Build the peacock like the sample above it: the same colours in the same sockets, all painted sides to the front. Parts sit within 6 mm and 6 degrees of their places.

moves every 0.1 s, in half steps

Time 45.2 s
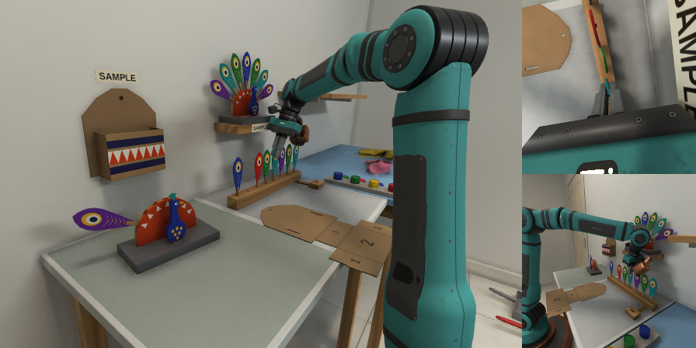C517 R516558488472593478419489558005

hold
hold
R497496499
R499490498
R501480497
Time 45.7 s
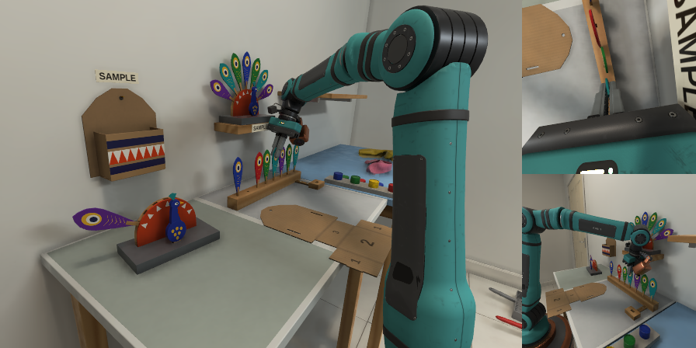C517 R516557488472593477419490558004

R501466497
R501456497
R503450496
R503450496
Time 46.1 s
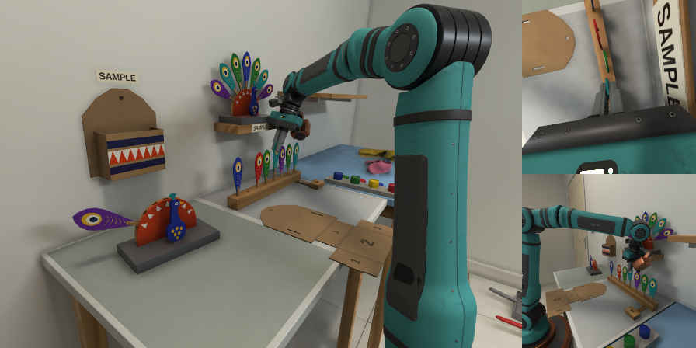C517 R517551488472593478419490558004

R501462497
hold
hold
hold
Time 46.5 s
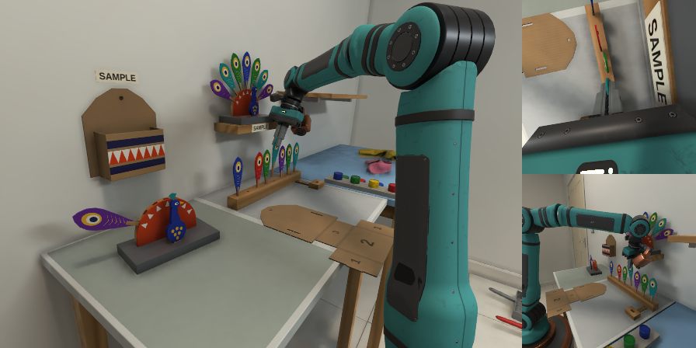C517 R517548488471593479419488558002

hold
R512488483
R519480466
R518472446502500499500
